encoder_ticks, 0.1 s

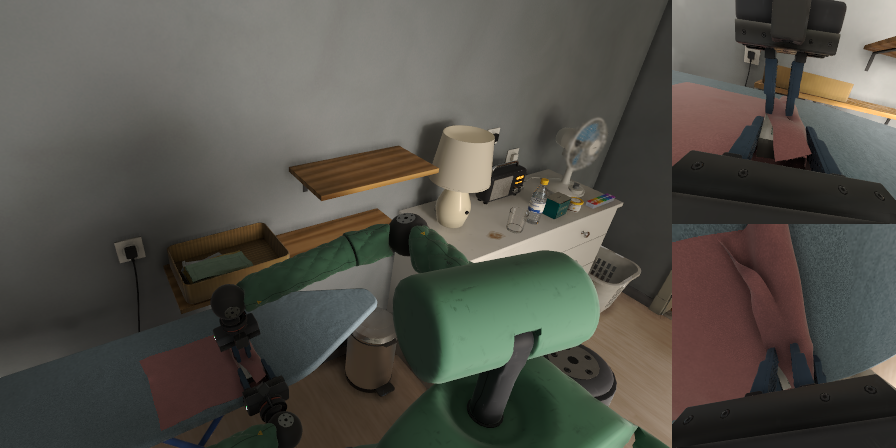R joints 87 14 -102 97 -96 83 84, 704 118 19, 0 -11 -99, 0 -99 11, 19. L joints 47 44 -92 125 -45 -85 -83, 664 106 -2, 100 0 1, 0 -100 0, 56. Torso joints 727. Base. Camera -119 344 975, 72 -45 -53, -50 -86 4
3042,2212,883,3154,961,2995,2999,19,2583,2547,1001,3466,1531,1085,1109,56,727,0,0,2048

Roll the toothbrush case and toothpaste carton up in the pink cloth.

3044,2212,884,3154,964,2998,2999,19,2583,2548,1001,3467,1533,1087,1108,52,727,0,0,2048
